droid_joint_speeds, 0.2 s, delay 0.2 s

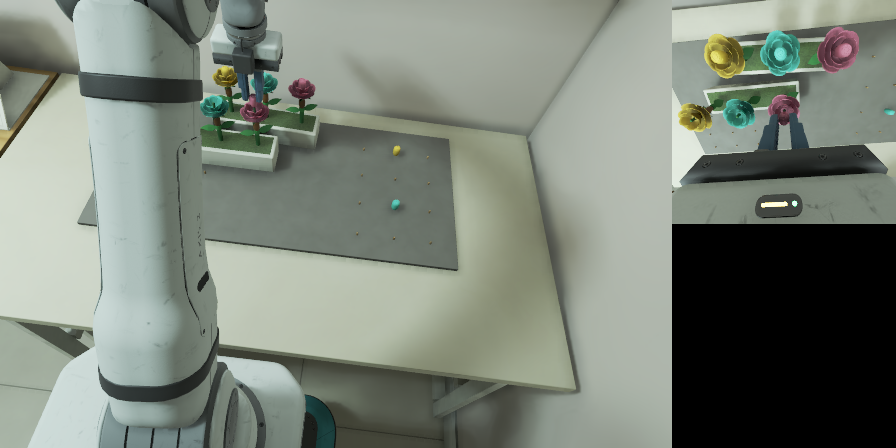R joints -4 31 92 0 57 4, 629 41 196, 0 0 -100, 0 -100 0, 15. Torso joints 495. Base. Camera 13 -130 738, 54 -2 -84, 9 -99 8

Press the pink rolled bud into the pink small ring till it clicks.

[0.00, 0.04, 0.01, 0.00, -0.05, 0.00, 0.89, 0.000, 0.000, 0.000, 0.00]
